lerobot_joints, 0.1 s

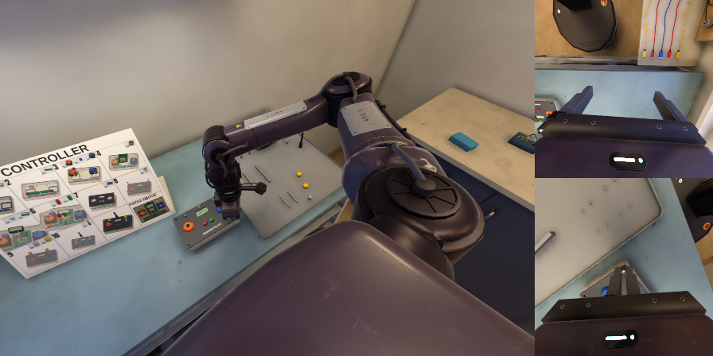R joints 80 53 -100 111 -75 -12 97, 407 -217 48, -1 0 -100, -76 65 1, 8. L joints 149 68 -139 136 -82 19 137, 338 279 232, 0 0 -100, 24 97 0, 110. Torso joints 766. Base. Head -46 52. Camera 108 -54 650, 43 -45 -78, -72 -70 0
{"right_j1.pos": 79.7, "right_j2.pos": 53.2, "right_j3.pos": -99.8, "right_j4.pos": 110.6, "right_j5.pos": -74.9, "right_j6.pos": -11.9, "right_j7.pos": 97.1, "right_grip.pos": 7, "left_j1.pos": 148.9, "left_j2.pos": 67.7, "left_j3.pos": -138.6, "left_j4.pos": 136.3, "left_j5.pos": -81.5, "left_j6.pos": 18.9, "left_j7.pos": 137.0, "left_grip.pos": 100, "t1.pos": 765.6, "forward.pos": 0.0, "left.pos": 0.0, "turn_left.pos": 0.0, "pan.pos": -45.8, "tilt.pos": 51.6}

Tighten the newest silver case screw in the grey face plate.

{"right_j1.pos": 81.5, "right_j2.pos": 53.3, "right_j3.pos": -101.8, "right_j4.pos": 111.0, "right_j5.pos": -74.1, "right_j6.pos": -11.2, "right_j7.pos": 126.0, "right_grip.pos": 0, "left_j1.pos": 149.2, "left_j2.pos": 67.7, "left_j3.pos": -138.4, "left_j4.pos": 136.3, "left_j5.pos": -81.7, "left_j6.pos": 19.2, "left_j7.pos": 137.0, "left_grip.pos": 100, "t1.pos": 763.9, "forward.pos": 0.0, "left.pos": -0.1, "turn_left.pos": 0.0, "pan.pos": -45.8, "tilt.pos": 51.6}
